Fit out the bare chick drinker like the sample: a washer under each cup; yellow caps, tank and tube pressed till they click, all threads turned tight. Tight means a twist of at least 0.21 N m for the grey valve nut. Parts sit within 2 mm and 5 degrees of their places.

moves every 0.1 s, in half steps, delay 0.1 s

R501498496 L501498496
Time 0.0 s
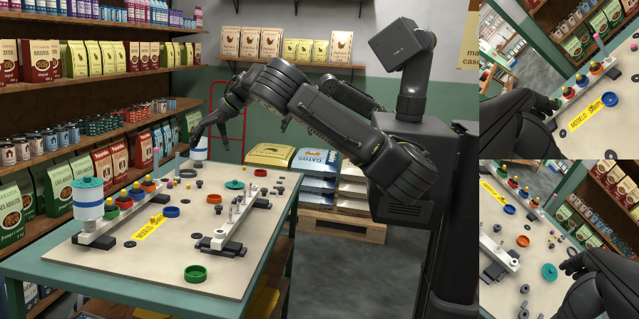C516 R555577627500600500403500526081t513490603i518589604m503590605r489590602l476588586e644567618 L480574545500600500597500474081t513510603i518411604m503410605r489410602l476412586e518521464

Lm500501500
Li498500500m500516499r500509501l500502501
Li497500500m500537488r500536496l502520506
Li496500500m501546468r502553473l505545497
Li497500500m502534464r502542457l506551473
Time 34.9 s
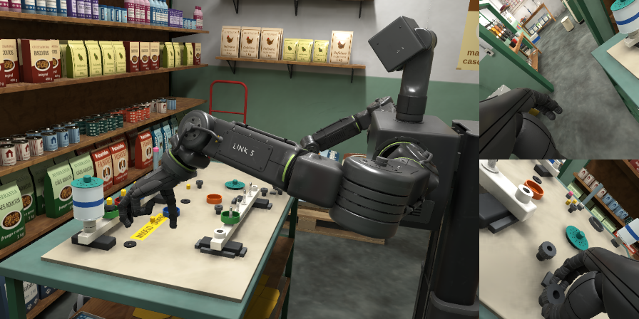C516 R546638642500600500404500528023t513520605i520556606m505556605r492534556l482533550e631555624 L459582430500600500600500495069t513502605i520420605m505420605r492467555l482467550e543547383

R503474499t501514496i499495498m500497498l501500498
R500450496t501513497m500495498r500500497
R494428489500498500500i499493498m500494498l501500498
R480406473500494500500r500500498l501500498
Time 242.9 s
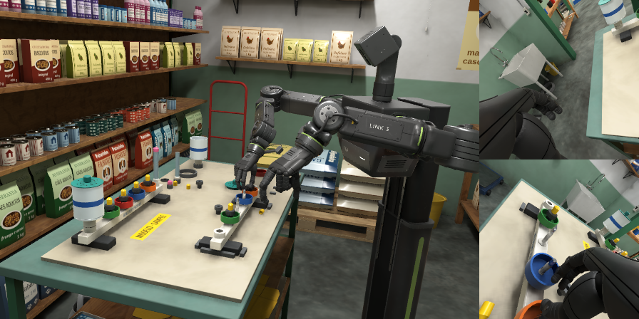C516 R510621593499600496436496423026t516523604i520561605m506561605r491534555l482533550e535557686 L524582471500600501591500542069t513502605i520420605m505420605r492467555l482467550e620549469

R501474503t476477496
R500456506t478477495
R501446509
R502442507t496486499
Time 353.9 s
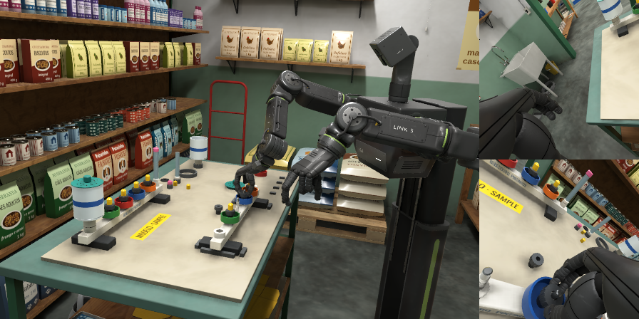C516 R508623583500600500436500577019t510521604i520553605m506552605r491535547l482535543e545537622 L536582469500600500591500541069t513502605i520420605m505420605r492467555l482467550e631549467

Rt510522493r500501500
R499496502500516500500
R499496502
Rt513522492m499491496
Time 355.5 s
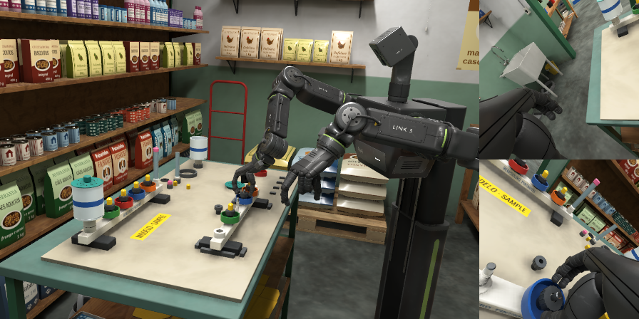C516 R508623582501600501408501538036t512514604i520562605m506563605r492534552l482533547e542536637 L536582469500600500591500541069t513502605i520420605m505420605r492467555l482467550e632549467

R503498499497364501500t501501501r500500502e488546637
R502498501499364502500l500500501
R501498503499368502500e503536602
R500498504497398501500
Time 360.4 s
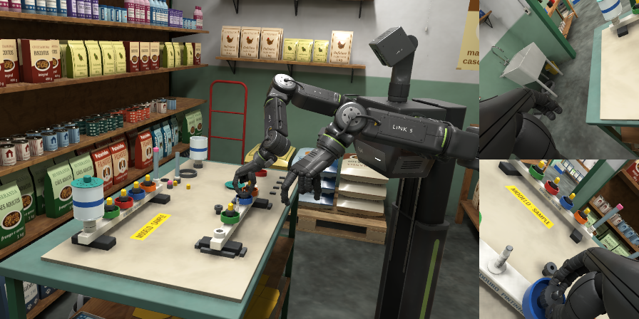C516 R508622582500600500404500527018t508522604i520552605m505553605r492536547l482535542e540542642 L536582470500600500591500541069t513502605i520420605m505420605r492467555l482467550e631549467

hold
hold
R502498501500500500500
Rt518531486i497485494m499485492
hold
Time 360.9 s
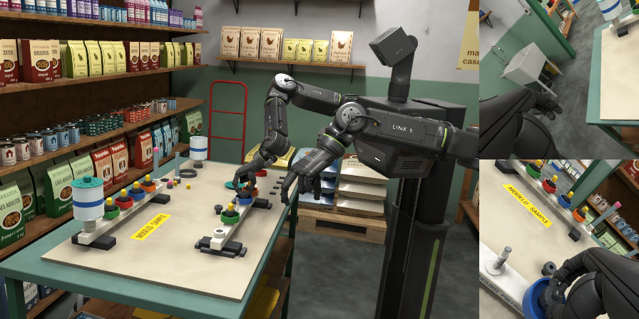C516 R508622582500600500404500527018t508522604i521552605m506553605r492536547l482535542e540542642 L536582470500600500591500541069t513502605i520420605m505420605r492467555l482467550e632549466

hold
R500498500500504500500t512520494i497491497m499491496
R499498497500506500500t502503500i499498500m500498500
Rt500499500i500501500m500501500
Rt501499500i501501500m500501500
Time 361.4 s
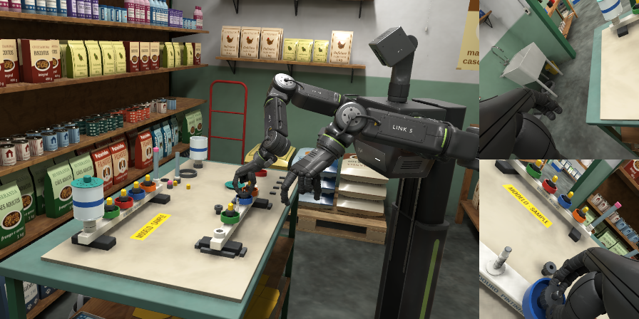C516 R507622582500600500404500528020t506521604i520553605m506554605r492536547l482535542e540542641 L536582469500600500591500541069t513502605i520420605m505420605r492467555l482467550e632549466

R500492500t502499500i500502500m500502500
R502482501t502498500i500503500m500502500e506480496
R501464503t504495500i500507500m500507500r500500501l500499502e512462492
R502450507t505491500i500512500m500511500r500497503e515452499
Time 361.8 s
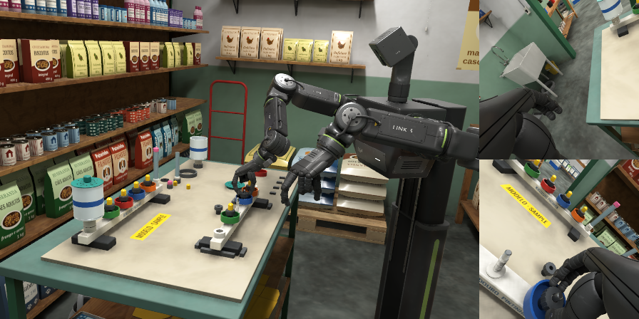C516 R507621581500600500404500529026t507518604i521556605m506557605r492536547l482535542e541539641 L536582469500600500591500541069t513502605i520420605m505420605r492467555l482467550e632549466

R497440525500498500500t504494500r500498505l500498505
R493436547500494500500r500499503l500500503
R486440580500492500500t501500500i499502500r500499503l500500502
R483446611500488500500r500500504l501499503e523464612
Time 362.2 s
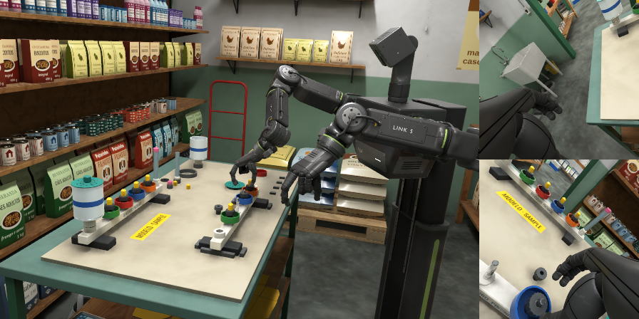C516 R507612585500600500404500528043t512511604i521566605m506567606r492534552l481534547e543532648 L536582469500600500591500541069t513502605i520420605m505420605r492467555l482467550e632549467

R479450631500488500500l501499503e531474632
R479450638500486500500e538488641
R479452638500486500500t500501500e546500642
R478452640503486499500e555506635
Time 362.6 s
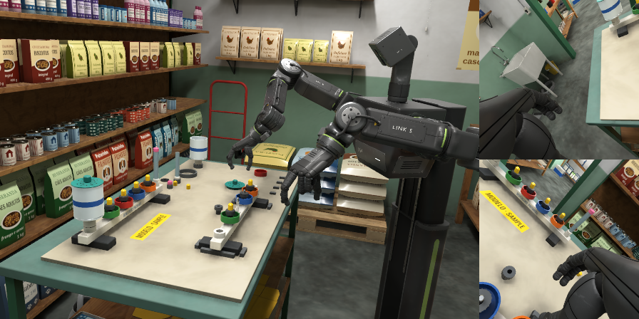C516 R503603605500600499402500521043t512511604i520567605m506567606r492533556l482533550e549529670 L536582470500600500591500541069t513502605i520420605m505420605r492467555l482467550e632549466

R476452639502486501500e563518631
R476452639500488500500e567530627
R476452639500488500500e569548621
R478452640500488500500
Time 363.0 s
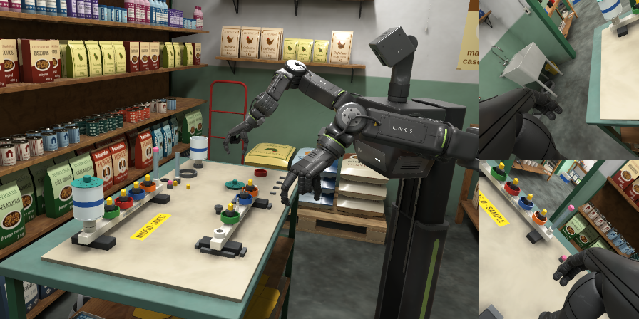C516 R499596627500600499401500513042t512512604i520567605m506567606r492533556l482533550e560533692 L536582469500600500591500541069t513502605i520420605m505420605r492467555l482467550e632549466

R478452640502486501500
R477454637502486501500
R479456631502486501500e561550564
R481458621502488501500
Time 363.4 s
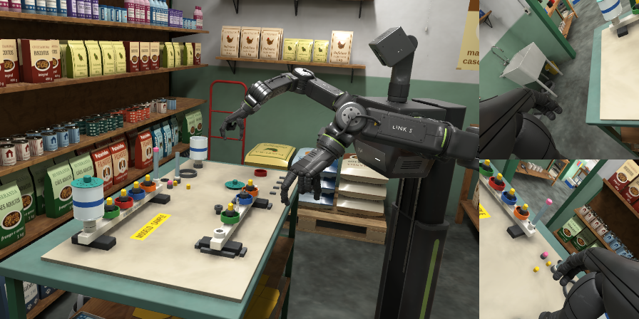C516 R495588649500600500400500506042t512512604i520567605m506567606r492533556l482533550e572541706 L536582470500600500591500541069t513502605i520420605m505420605r492467555l482467550e631549466

R484464603502490501500
R489472579
R492482548500496500500
hold
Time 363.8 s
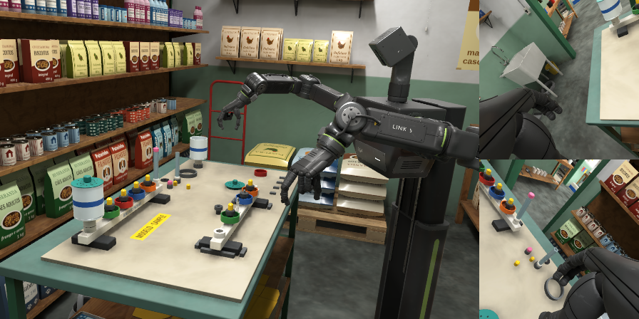C516 R492583666500600500400500500042t512512604i520567605m506567606r492533556l482533550e577546711 L536582470500600500591500541069t513502605i520420605m505420605r492467555l482467550e631549467

hold
hold
hold
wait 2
R504498500
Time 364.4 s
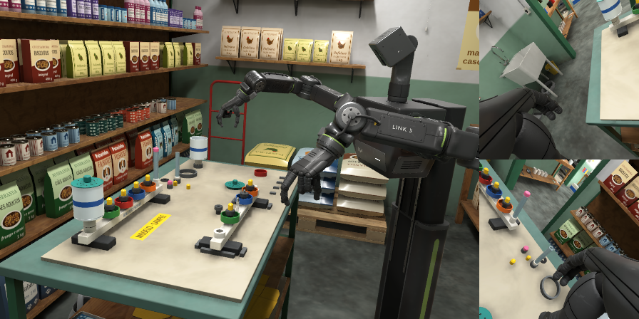C516 R492582667500600500400500500042t512512604i520567605m506567606r492533556l482533550e577546711 L536582470500600500591500541069t513502605i520420605m505420605r492467555l482467550e631549467

hold
hold
R503498499
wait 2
B500499498
B501497490
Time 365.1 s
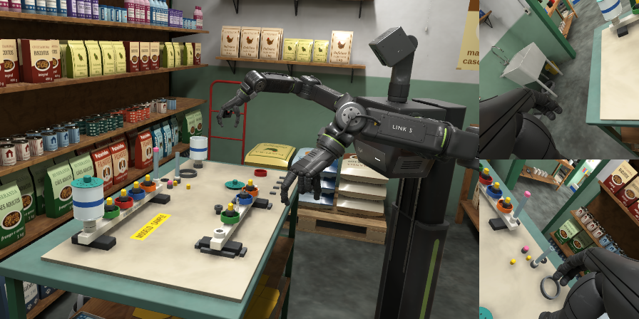C516 R492582667500600500400500500042t512512604i520567605m506567606r492533556l482533550e577546711 L536582470500600500591500541069t513502605i520420605m505420605r492467555l482467550e631549467

B502494479
B502490468
R500502506500500500500 B502486458
B503483448
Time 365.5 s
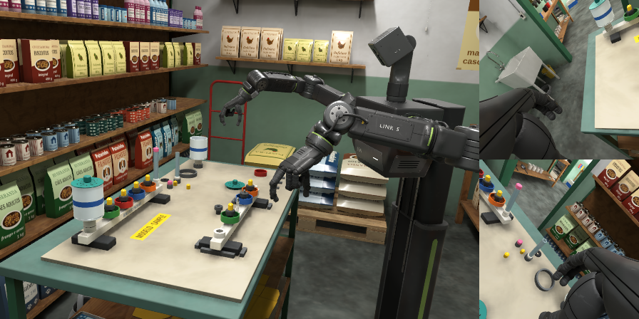C516 R496582679500600500400500506042t512512604i520567605m506567606r492533556l482533550e585546719 L526582479500600501594500535069t513502605i520420605m505420605r492467555l482467550e619549472

B504480439
B504478432
B504476426
B504474421
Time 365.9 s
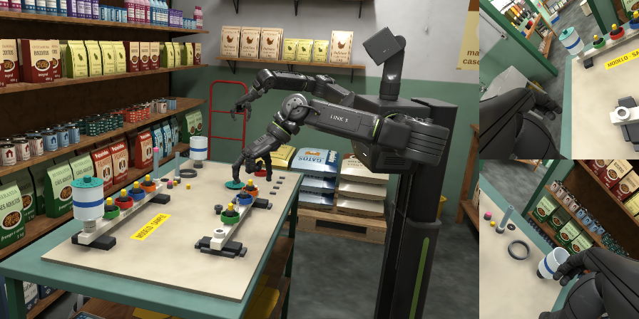C516 R509582712500600500403500524042t512512604i520567605m506567606r492533556l482533550e606546737 L504582510500600500598500518069t513502605i520420605m505420605r492467555l482467550e592549487

B505473418
B505473416
B505473416
B504473418
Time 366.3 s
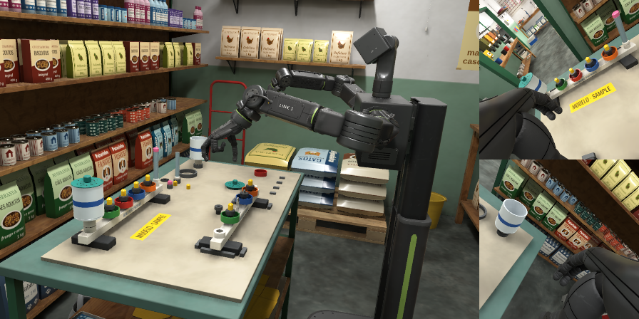C516 R536582751500600500411500546042t512512604i520567605m506567606r492533556l482533550e637546752 L484582556500600500600500494069t513502605i520420605m505420605r492467555l482467550e564549513

B504474421
B504476426
R503498497 B504478432
B504481439
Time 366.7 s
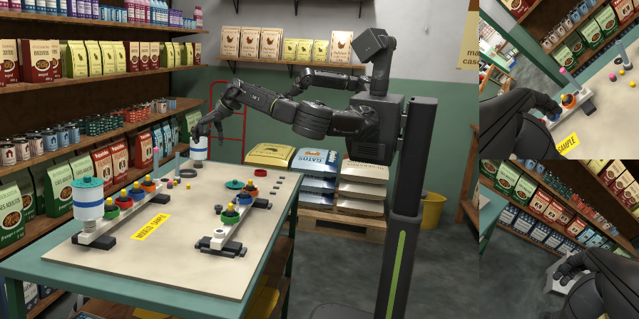C516 R570582781500600500424500565042t512512604i520567605m506567606r492533556l482533550e667546759 L475582603500600500596500472069t513502605i520420605m505420605r492467555l482467550e544549541

B503483447
B503486457
B502489468
B501493479
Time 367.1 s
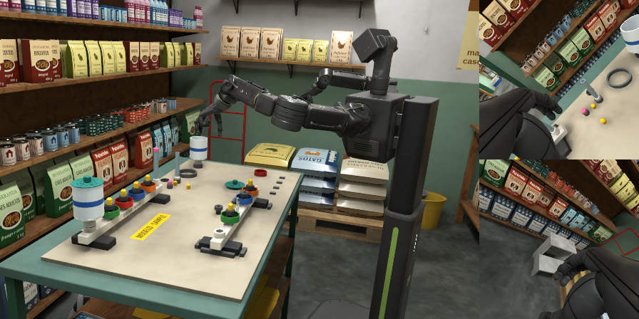C516 R594582796500600500434500575042t512512604i520567605m506567606r492533556l482533550e685546761 L475582633500600500591500459069t513502605i520420605m505420605r492467555l482467550e535549560

B500497490
hold
hold
hold
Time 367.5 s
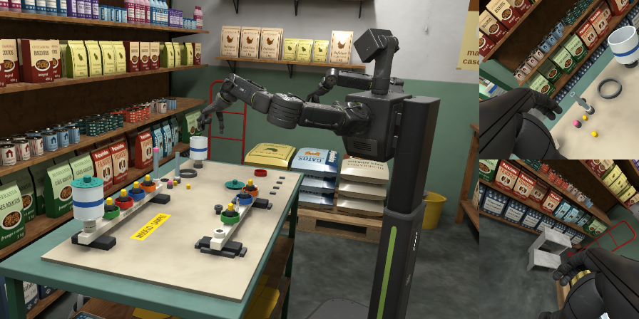C516 R599582798500600500436500577042t512512604i520567605m506567606r492533556l482533550e688546761 L476582638500600500590500456069t513502605i520420605m505420605r492467555l482467550e534549563

hold
hold
hold
hold
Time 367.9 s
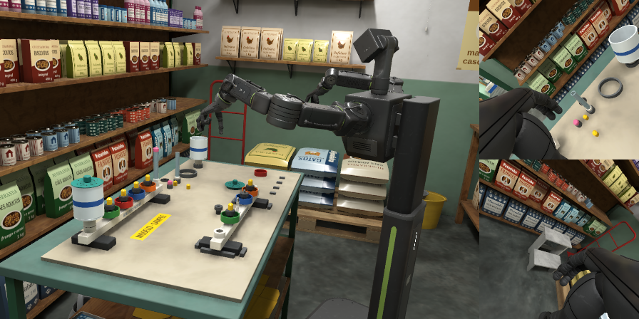C516 R599582798500600500436500577042t512512604i520567605m506567606r492533556l482533550e687546761 L476582638500600500590500456069t513502605i520420605m505420605r492467555l482467550e534549563

hold
L490512503500496500500t500496500i500505500m500504500
L477528508500492500500t500490500i500510500m500510500
L460552519500486500500t499488500i500512500m500512500
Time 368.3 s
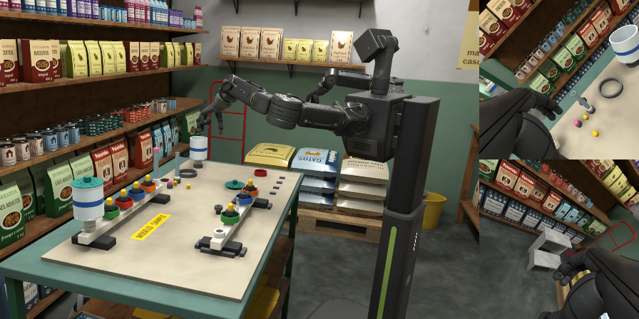C516 R599582798500600500436500577042t512512604i520567605m506567606r492533556l482533550e687546761 L474584639500600500591500458060t513498605i520425605m505425605r492467555l482467550e534549564

L445570526500480500500t499489500i500512500m500512500
L432586532500476500500t500490500i500505500m500505500
L423596532500472500500t500497500i500505500m500505500
L418602535499470502500t500497500m500504500
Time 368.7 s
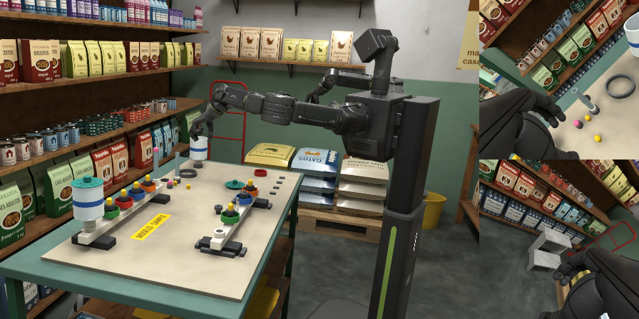C516 R599582798500600500436500577042t512512604i520567605m506567606r492533556l482533550e687546761 L464596643501600500595499469038t513486605i520435605m505435605r492467555l482467550e528549573

L417604537501470503500t500500499i500501500m500501500e459512600
L417604537501470503500t500494499i500503499m500503499r500500499l500500499
L420602535501470503500t500499500i500501500m500501500r500499500l500499500
L425600533499472502500t500496500i500502500m500503500
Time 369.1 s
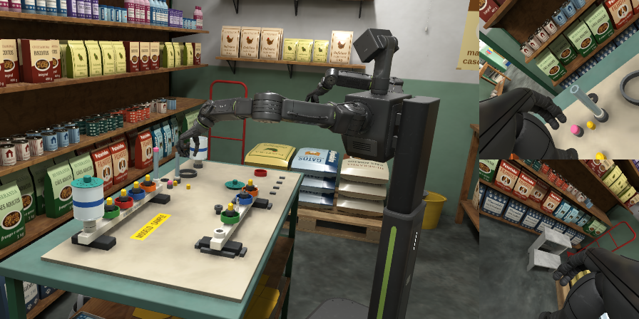C516 R599582798500600500436500577042t512512604i520567605m506567606r492533556l482533550e688546761 L450613649501600500599499485031t513482604i520439605m505439605r492466555l482467549e522552589

L432594532499474502500t500500501i500500501m500500501r500500501l500500501
L450582524499478502500m500499500
L468566516500482504500t500501500
L484542507
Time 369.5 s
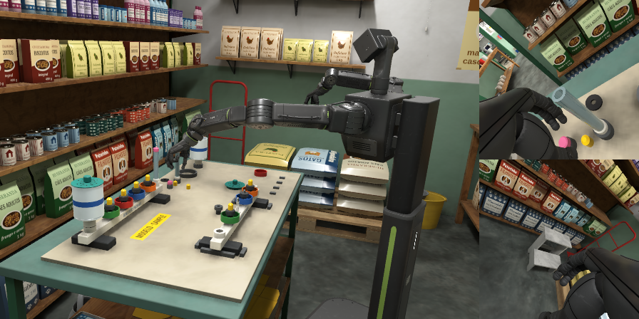C516 R599582798500600500436500577042t512512604i520567605m506567606r492533556l482533550e688546761 L441627654501600500600499498031t513482605i520439606m505439605r492466556l482467550e519561605

L494522500501494503500
hold
L501500498
hold
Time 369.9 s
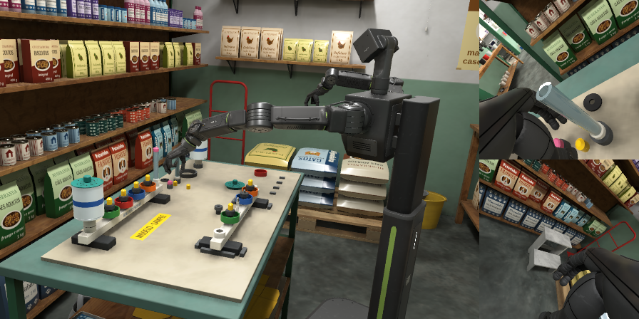C516 R599582798500600500436500577042t512512604i520567605m506567606r492533556l482533550e688546761 L440630654500600500600500501032t513483604i520439606m505438605r492466556l482467550e519563608

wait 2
L503516497
L501536496
L501552496
L501554496
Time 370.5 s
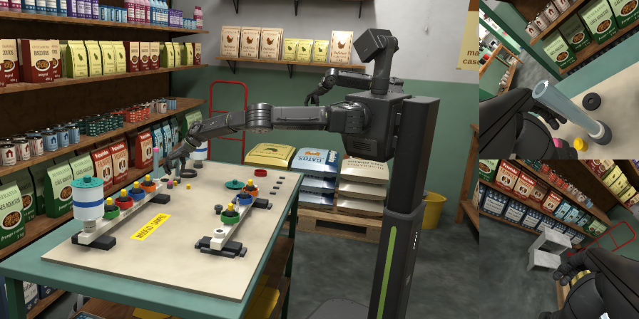C516 R599582798500600500436500577042t512512604i520567605m506567606r492533556l482533550e688546761 L440633654500600500600500501032t513483604i520439606m505438605r492466556l482467550e520565609

L503544499499500502500
L503532497
L503518499
L503508499500500500500
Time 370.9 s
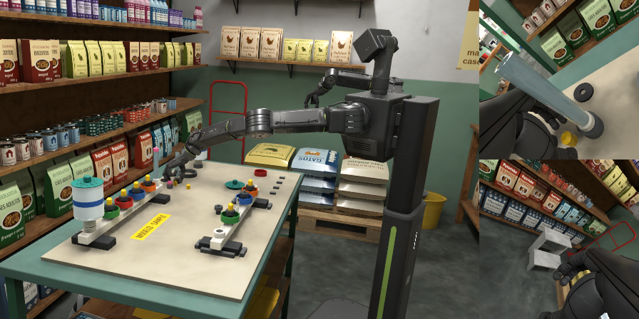C516 R599582798500600500436500577042t512512604i520567605m506567606r492533556l482533550e688546761 L440640654500600500600500501032t513483604i520439606m505438605r492466556l482467550e520569611

hold
hold
hold
hold
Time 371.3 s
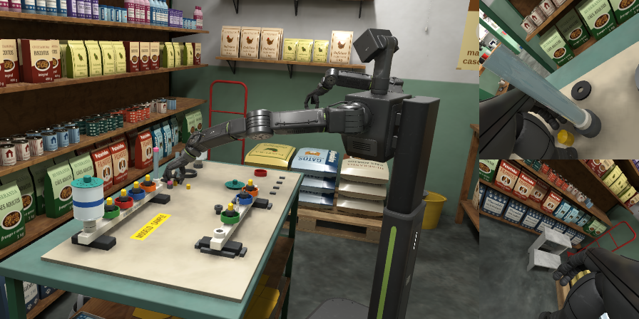C516 R599582798500600500436500577042t512512604i520567605m506567606r492533556l482533550e688546761 L440641654500600500600500501032t513483604i520439606m505438605r492466556l482467550e520570611

hold
L503498497
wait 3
L504498500t500495500i500507499m500505500
hold
L503498499500502500500t500495500i500506500m500505500
L503498499t500496500i500504500m500505500
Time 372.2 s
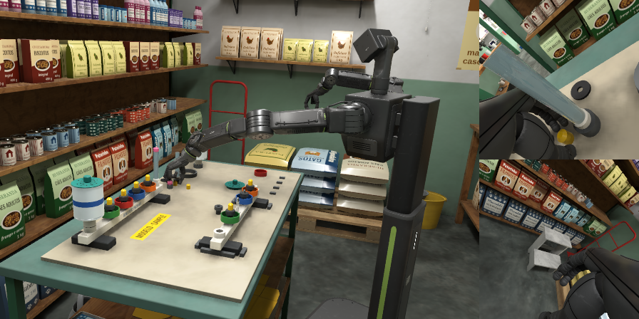C516 R599582798500600500436500577042t512512604i520567605m506567606r492533556l482533550e688546761 L440641654500600500600500500021t513478604i520445605m505443605r492466556l482467550e520570611

Lt500496500i500505500m500505500
Lt500496500i500505500m500505500
L503498499500502500500t500496500i500505500m500505500
Lt500496500i500505500m500505500
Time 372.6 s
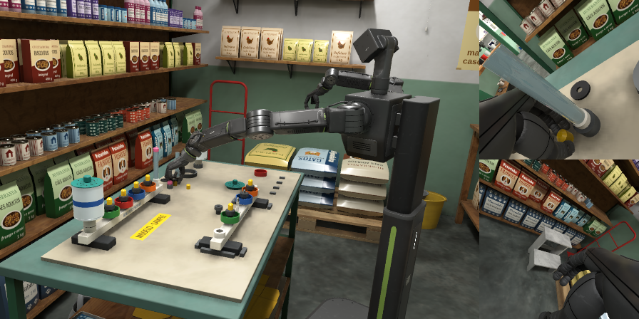C516 R599582798500600500436500577042t512512604i520567605m506567606r492533556l482533550e688546761 L440641654500600500600500499012t513474605i520451606m505449606r492466556l482467550e520570611

Lt500501500i500506500m500501500
Lt500496499i499502499m500502499r500500499
L503488497t501491497i499502498m500503498r500500498l500500499
L503472497500502500500t501489497i499502498m500504498r500500497l501500498e498480495
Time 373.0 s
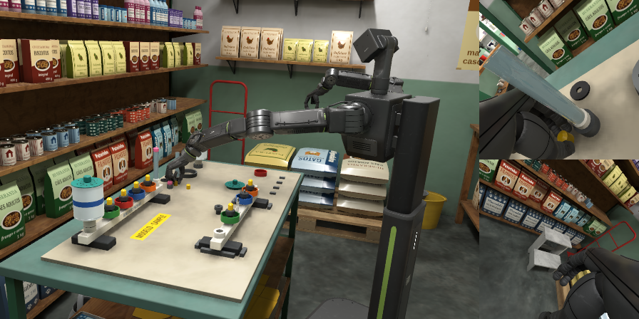C516 R599582798500600500436500577042t512512604i520567605m506567606r492533556l482533550e688546761 L440641654500600500600500499010t513474605i520453605m505450605r492466555l482467550e520569611

L505446493500504500500e497462480
L511424489500508500500i499504499m500505498r500500498l501500498e497446463
L526404471500512500500r500500498l500500498
L543394455500516500500r500500498l500500498
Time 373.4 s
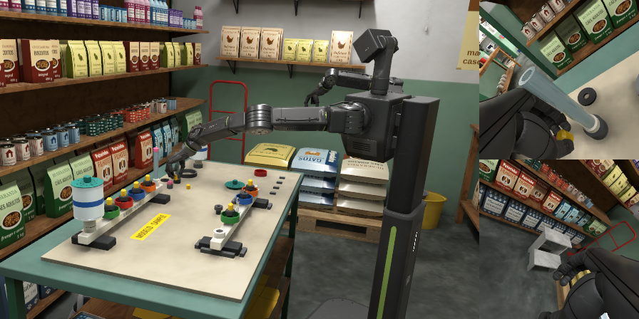C516 R599582798500600500436500577042t512512604i520567605m506567606r492533556l482533550e688546761 L441631653500600500600500495009t513473604i520452605m505450605r492466552l483467547e519562605

L562400434500518500500t501490497i499505498r500500498l500500498
L579414417500518500500t501489497m500506498r500500498l500500498
L590436406501518498500t501488496i499506498m500507497r500500498
L597452400501518498500r499500498l500499498
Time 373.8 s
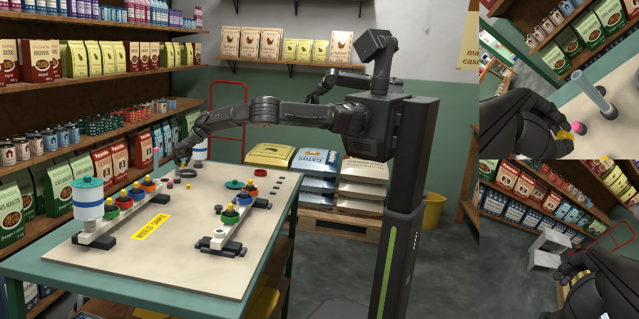C516 R599582798500600500436500577042t512512604i520567605m506567606r492533556l482533550e688546761 L452616641499600500599501486008t513473604i520453605m506450605r492467550l482467545e524554582

L600466397501520498500i498505498r499499498
L601476395501520498500
L601482393501520498500
L602484391499518497500
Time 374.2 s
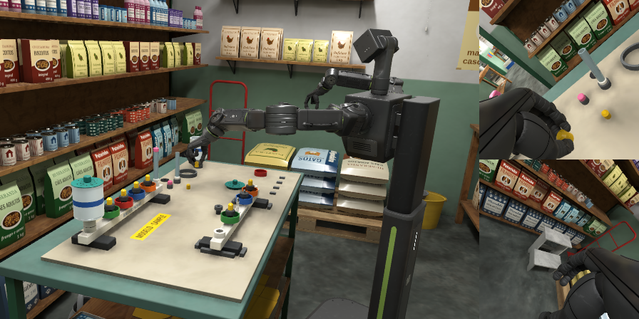C516 R599582798500600500436500577042t512512604i520567605m506567606r492533556l482533550e687546761 L468612625499600500597501475008t513472604i520453605m506450605r491466548l482466544e536558559

L604484392499518497500r500499499l500499499
L604486392499518497500e620570407
L604486392499518497500e628574419
L603486394501520498500
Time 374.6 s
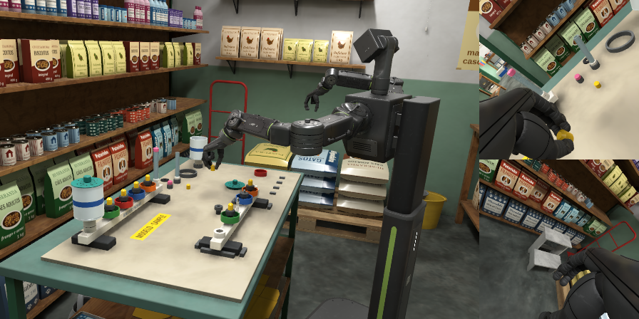C516 R599582798500600500436500577042t512512604i520567605m506567606r492533556l482533550e687546761 L484609608499600500594501466008t513472604i520453605m506450605r492465547l482465543e555568542

L603486394501520498500
L601488393498520499500e641558458
L595498397498518499500e636550471
L587510407498516499500e625540482
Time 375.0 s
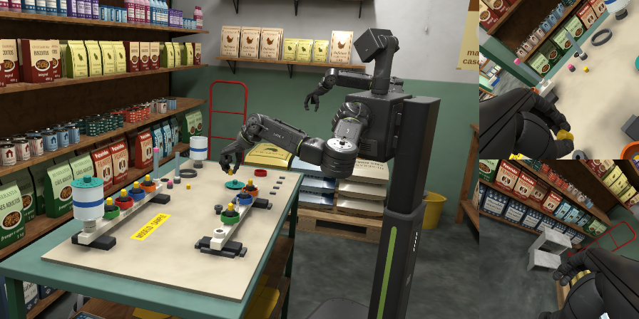C516 R599582798500600500436500577042t512512604i520567605m506567606r492533556l482533550e687546761 L500607591499600500590501456008t513472604i520453605m506450605r492465547l482465543e578578534

L565528431499514497500e595530492
L541538456499510497500
L519534477
hold
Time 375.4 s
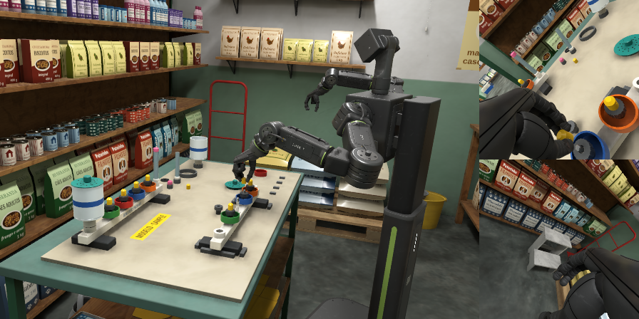C516 R599582798500600500436500577042t512512604i520567605m506567606r492533556l482533550e687545761 L508612583500600500587500450008t513472604i520453605m506450605r492465547l482465543e591582533

L504508495500502500500
hold
hold
hold
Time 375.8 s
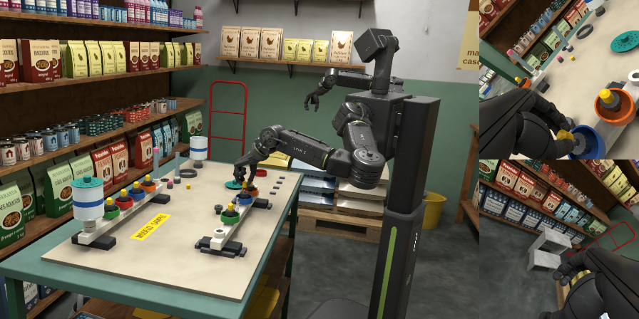C516 R599582798500600500436500577042t512512604i520567605m506567606r492533556l482533550e687545761 L508613582500600500586500450008t513472604i520453605m506450605r492465547l482465543e591582533

L503500499499500502500
L504500500496500505500
L504504500
L505508498496500505500
L503512499
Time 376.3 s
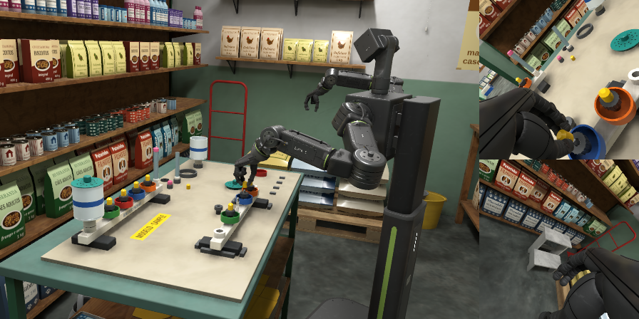C516 R599582798500600500436500577042t512512604i520567605m506567606r492533556l482533550e687545761 L508614582498600498586501450008t513472604i520453605m506450605r492465547l482465543e592582533

L503514499
L503514499
L503514499
L501514498
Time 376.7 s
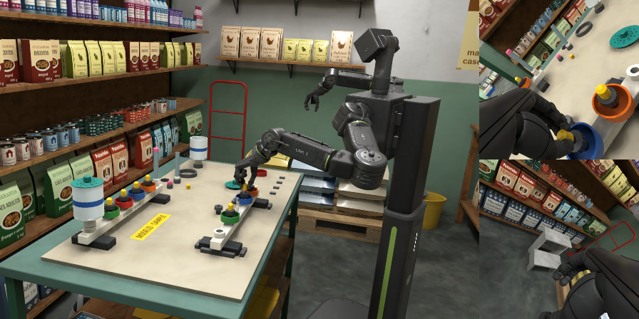C516 R599582798500600500436500577042t512512604i520567605m506567606r492533556l482533550e687545761 L509616582497600498586501450008t513472604i520453605m506450605r492465547l482465543e593583533

L501514498i500504499m499507497r500499500
L501498498
hold
hold
